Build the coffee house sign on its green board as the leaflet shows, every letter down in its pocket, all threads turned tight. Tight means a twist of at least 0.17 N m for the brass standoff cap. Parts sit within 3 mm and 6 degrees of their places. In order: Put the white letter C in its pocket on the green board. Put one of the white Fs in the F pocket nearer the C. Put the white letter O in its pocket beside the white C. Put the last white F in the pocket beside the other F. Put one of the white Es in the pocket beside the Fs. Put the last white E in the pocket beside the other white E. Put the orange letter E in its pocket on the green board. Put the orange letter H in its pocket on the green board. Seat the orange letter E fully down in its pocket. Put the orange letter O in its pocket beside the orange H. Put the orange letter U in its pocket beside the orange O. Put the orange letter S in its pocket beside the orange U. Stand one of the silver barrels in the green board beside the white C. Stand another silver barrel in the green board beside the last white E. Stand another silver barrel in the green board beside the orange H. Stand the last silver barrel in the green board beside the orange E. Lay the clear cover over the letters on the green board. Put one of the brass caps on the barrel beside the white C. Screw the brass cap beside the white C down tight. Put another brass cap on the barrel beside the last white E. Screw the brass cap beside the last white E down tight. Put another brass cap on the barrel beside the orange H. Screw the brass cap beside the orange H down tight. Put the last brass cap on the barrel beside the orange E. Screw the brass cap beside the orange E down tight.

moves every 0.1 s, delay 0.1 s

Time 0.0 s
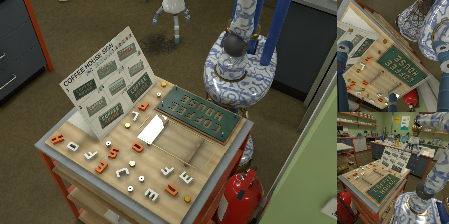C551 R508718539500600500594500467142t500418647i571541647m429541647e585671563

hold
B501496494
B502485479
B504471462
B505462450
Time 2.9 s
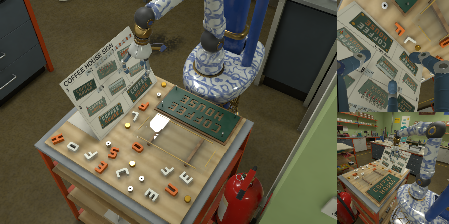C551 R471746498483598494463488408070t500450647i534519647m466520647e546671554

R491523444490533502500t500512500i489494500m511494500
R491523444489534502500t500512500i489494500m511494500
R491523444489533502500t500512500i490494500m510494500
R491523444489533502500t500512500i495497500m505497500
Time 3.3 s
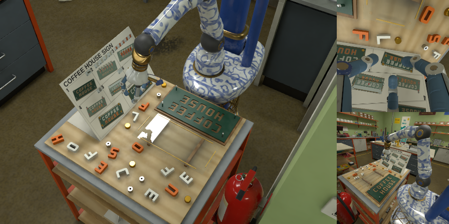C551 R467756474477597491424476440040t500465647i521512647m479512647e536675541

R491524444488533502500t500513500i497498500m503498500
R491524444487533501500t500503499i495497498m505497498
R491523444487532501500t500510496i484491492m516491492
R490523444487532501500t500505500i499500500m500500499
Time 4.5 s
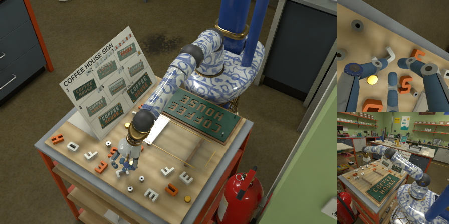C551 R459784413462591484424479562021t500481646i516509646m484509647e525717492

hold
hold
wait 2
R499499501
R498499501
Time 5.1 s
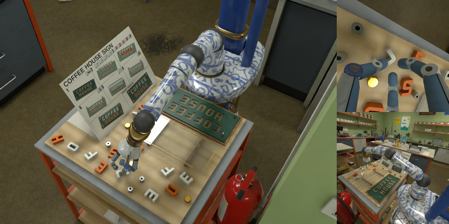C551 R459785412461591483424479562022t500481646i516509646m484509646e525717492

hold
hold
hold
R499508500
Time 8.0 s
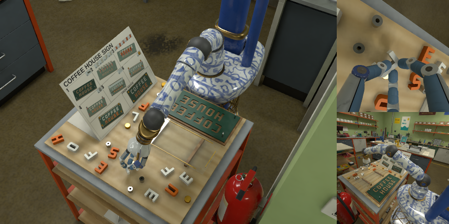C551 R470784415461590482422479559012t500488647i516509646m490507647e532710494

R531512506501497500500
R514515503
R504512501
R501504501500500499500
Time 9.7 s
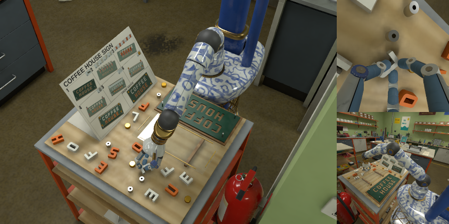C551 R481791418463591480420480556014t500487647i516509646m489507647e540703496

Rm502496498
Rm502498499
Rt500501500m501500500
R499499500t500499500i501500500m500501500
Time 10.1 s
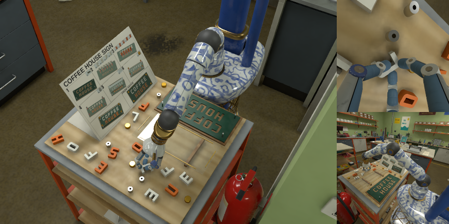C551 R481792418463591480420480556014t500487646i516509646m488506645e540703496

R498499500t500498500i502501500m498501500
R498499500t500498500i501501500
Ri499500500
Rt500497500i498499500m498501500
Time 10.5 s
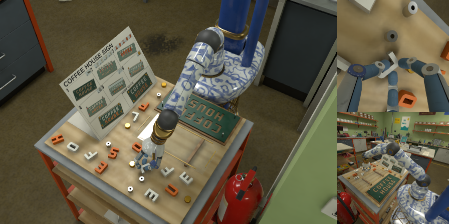C551 R480791417463591480420480556017t500486646i517510646m487507645e539703496

R500499500m498501501
R500497500
R500492500t500499501m499501501
R500487500
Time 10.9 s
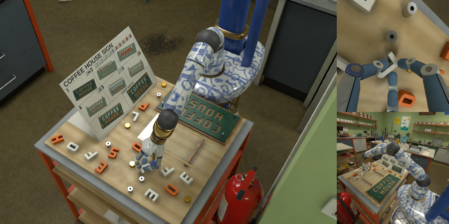C551 R480791417463591480420480556019t500483646i516509646m485508646e539703497

R500486500
R500489500
R500494500
hold
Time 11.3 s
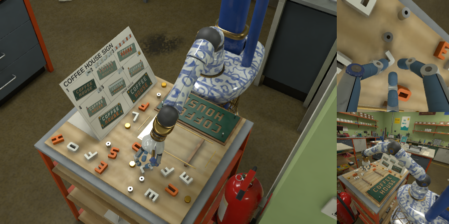C551 R480786417463591480420480556020t500482647i516509646m485509646e540701498

hold
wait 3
R501500499
hold
hold
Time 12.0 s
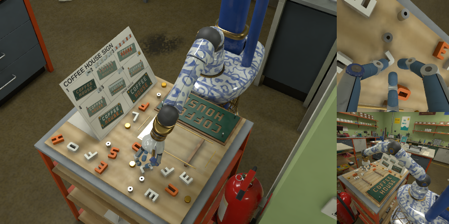C551 R480785417463591480420480556020t500482647i516509646m485509646e540701498

hold
R500494500498501497500t500496500i503502500m497502500
R500489499496503494500t500491500i508505500m492505500
R501490499495506489500t500486500i512507500m487507500
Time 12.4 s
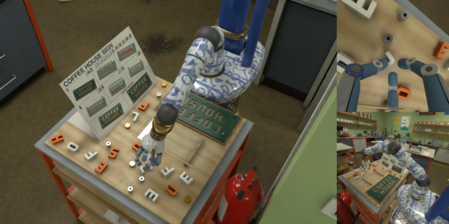C551 R480783417466591478420484558023t500480647i517510646m483510646e539701498

R501495498494509484500t500483499i515509500m485509500
R501498496493510480500t500486499i513507500m487507500
R502499496492510478500t500492500
R502499497493511478500
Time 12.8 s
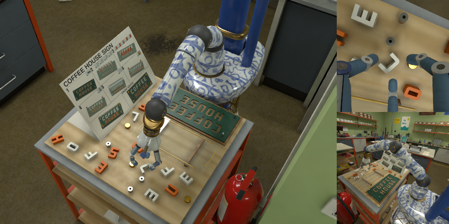C551 R482782415486595473427508568059t500462646i532519646m468519647e532701501

R501498497494511478500
R501499497495510478500
R501501497496508480500
R501505498497506485500
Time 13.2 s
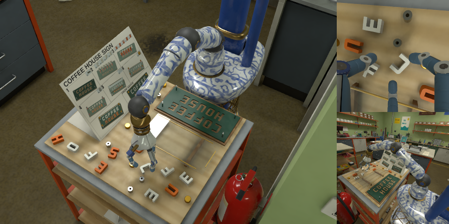C551 R483781414511593466446534577064t500460647i535520646m465520647e521705502

R501508499498505490500
hold
hold
R500500500
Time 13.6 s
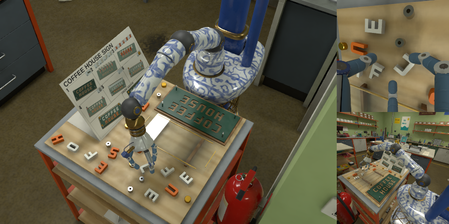C551 R484783413520591463455542579064t500460647i535520646m465520647e516709502

hold
R500502500
R499509500500502499500
R498516501500504499500
R499517501
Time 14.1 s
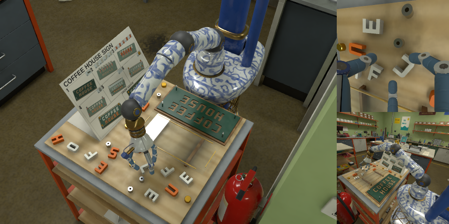C551 R483786413520591463457542580064t500460647i535520646m465520647e516709502

R500513500
R500507500
hold
hold
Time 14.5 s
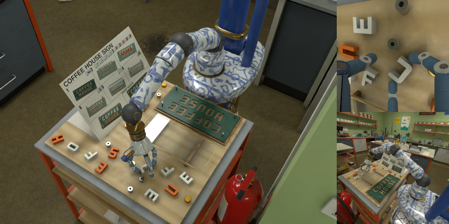C551 R483791413520591463458542580064t500460647i535520646m465520647e515711501

Ri493496500m507496500
hold
hold
hold
Ri495498500m504499500
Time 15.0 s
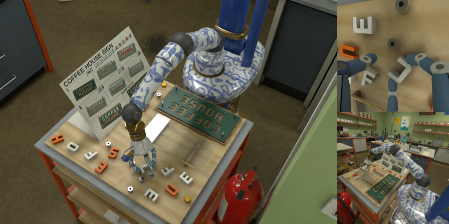C551 R483791413520591463458542580056t500460647i530517647m470517647e515711501

Ri493498500m506499500
Ri492498500m508498499
Ri491498499m509498498
Ri490499497m510498497
Ri490499496m511499496
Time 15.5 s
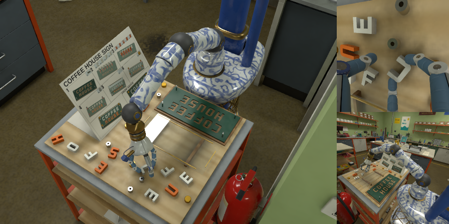C551 R483791413520591463458542580055t500460647i529516648m471516647e515711502

hold
hold
R500490500
R501480501500499501500
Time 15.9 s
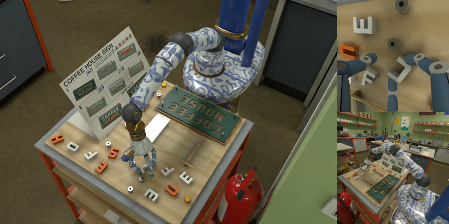C551 R483791413520591463458542580054t500460647i529516647m472516646e515711501

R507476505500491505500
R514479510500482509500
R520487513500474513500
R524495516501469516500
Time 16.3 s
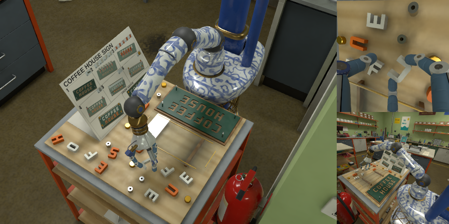C551 R486782416518592465444539573054t500460647i529516647m472516646e519705504

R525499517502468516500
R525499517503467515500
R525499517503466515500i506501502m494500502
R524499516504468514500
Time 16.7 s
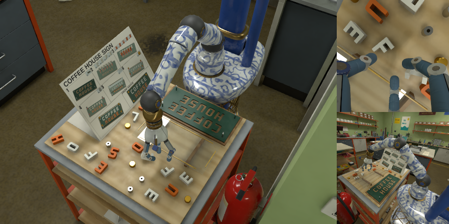C551 R496781423510596473410521538044t500460647i520515644m481515644e526695509

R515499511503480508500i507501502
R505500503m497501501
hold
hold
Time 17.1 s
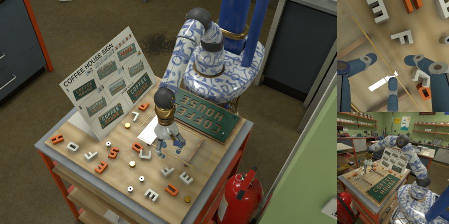C551 R503781428505597478401507508053t500460647i527516647m473516646e531691512

R500489500500500500500t500503500i504502500m495503500
R500480500t500498500i509505500m491505500
R500477501t500493500i512507500m489507500
R500479500t500493500i509505500
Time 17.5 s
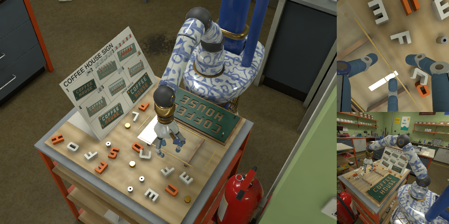C551 R503776428505597478401507508058t500461647i531518647m469518647e531690513

R500487500m495503500
hold
hold
hold
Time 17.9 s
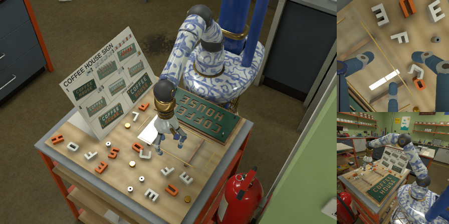C551 R503771428505597478401507508075t500454647i539523647m461523647e532689514

R492503499502496501500t500505500i496497500m504497500
R483507497505491503500
R473513495508484504500t500505500i495498500m504497500
R466517494511480504500t500503499i496498499m504498499
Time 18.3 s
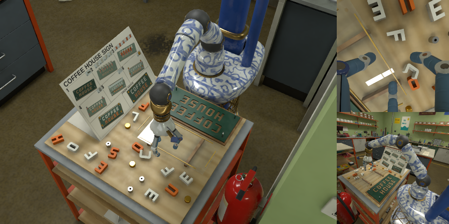C551 R498773427504599484400504499068t500458647i537521647m464521647e530692511

R462519493512478504500t500512497i485492496m514492496
R464520493511479503500t500503499i496498499m504498499
R473519496508484502500t500498501i502501501m498501501
R483517498505490502500
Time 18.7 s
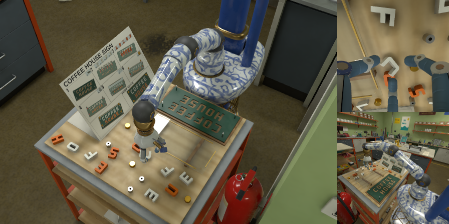C551 R482781425502600501405502469050t500465645i528516645m472516645e520712498

R493509499
R498503500501499501500
R500500500
hold
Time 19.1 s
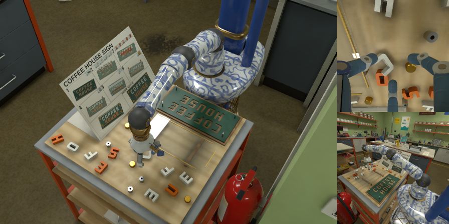C551 R479784425500600505407502463061t500461647i533519647m467519647e517721494

R500501500
R501507501
R501515501
R501515501
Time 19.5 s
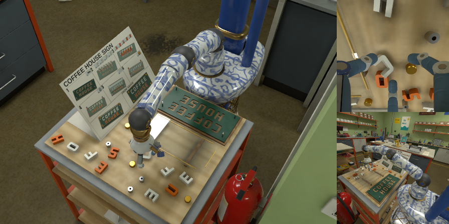C551 R480787425500600505407502463061t500461647i533519647m467519647e518721494

R500512500
R500506500499499500500
R500502500
hold
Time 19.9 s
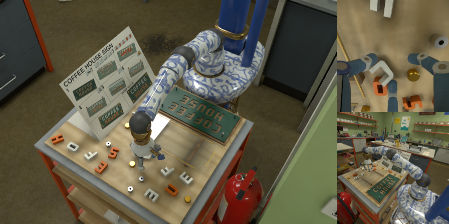C551 R480791425500600504407502462061t500461647i533519647m467519647e517721494

hold
Rt500507500m506497500
hold
hold
Rt500503500m503498500
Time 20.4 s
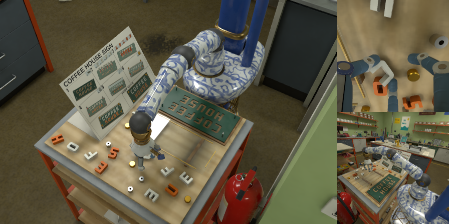C551 R480791425500600504407502462055t500466647i533519647m471518647e517720494

Rt500504499m504496499
Rt500506499m505494499
Rt500507498m506493498
Rt500507498m507492498
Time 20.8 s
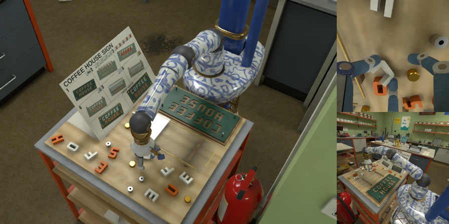C551 R480791425500600504407502462054t500467647i533519647m471517647e517720494

Rt500507498m507491498
hold
hold
R501491500
R503481501500499499500
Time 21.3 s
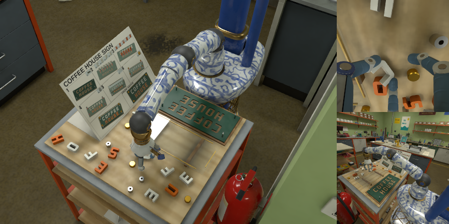C551 R480791425500600504407502462053t500468647i533519647m472517647e517720494

R515476508498494497500
R528478515496488494500
R542485522493483492500
R551494525491479491500
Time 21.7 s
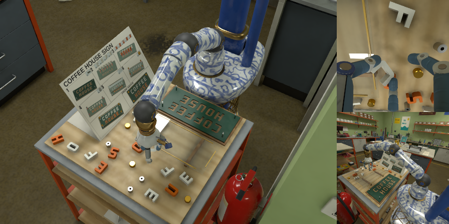C551 R488782429506600500413505451053t500468647i533519647m472517647e520709500

R554498527490478491500
R554498528490478491500
R554499528489478491500
R554499527488478491500
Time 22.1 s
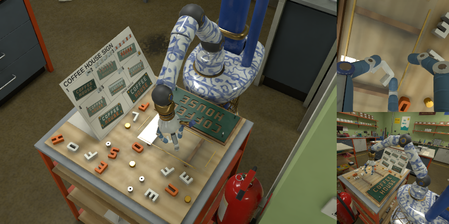C551 R512781441520597489434505425053t500468647i533519647m472517647e525690516

R554499527487478492500
R553499527486478493500
R553500527485479494500
R553500526485480495500
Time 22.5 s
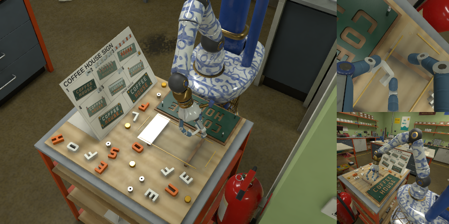C551 R536780452535591478462492408053t500468647i533519647m472517647e530680531

R549502524486481495500
R542505521487484496500
R527511514491490497500
R513514507495495498500
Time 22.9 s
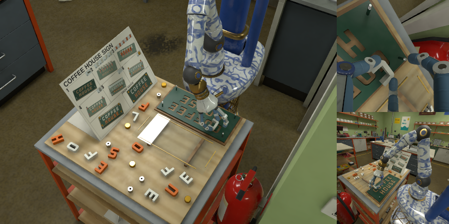C551 R556782462546584470485474405053t500468647i533519647m472517647e535675541

R505510502
R501503501500499499500
hold
hold
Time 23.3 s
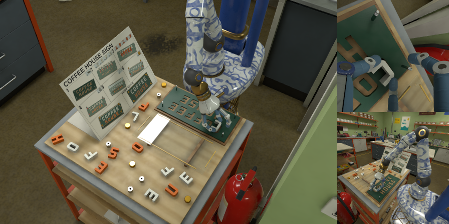C551 R558785463548582469488472405053t500468647i533519647m472517647e532676540

R501498498497500498500
R501497497493501496500e487503505
R500498498495501496500
hold
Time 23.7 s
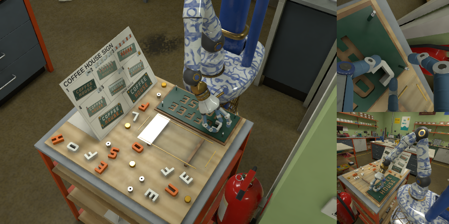C551 R558784462551578464486467407053t500468647i533519647m472517647e529677541

hold
hold
hold
hold
R501501501499500500500
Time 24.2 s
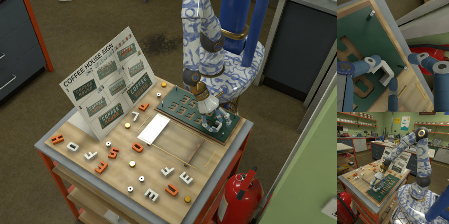C551 R558784462552578464485467407053t500468647i533519647m472517647e528677541

R501502501
R500503500
R500504499
R500504500
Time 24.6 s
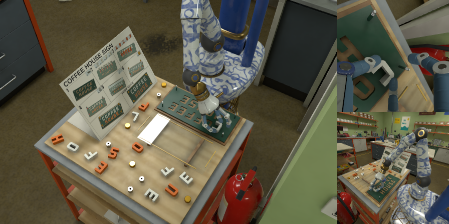C551 R558786462552577463485466407053t500468647i533519647m472517647e527678541

R500503500
R500501500
hold
hold
Rt500501500m500499500
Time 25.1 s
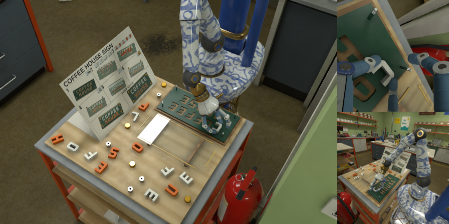C551 R558787462552577463485466407053t500468647i533519647m472517647e526678540

Rt500501500m501500500
Rt500499500i501501500m499500500
Rt500498500i502501500m499500500
Rt500498500i503502500m498500500
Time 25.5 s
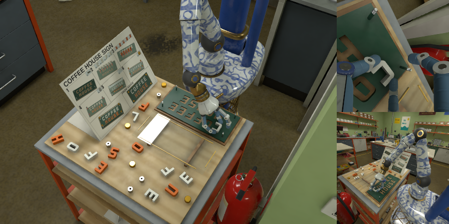C551 R558787462552577463485466407055t500466647i534519647m471519648e526678540

Rt500497500i503502500m498501500
Rt500496500m497502500
Ri501500500m496502499
Ri499499500m497501499
Rt500498499i497498500
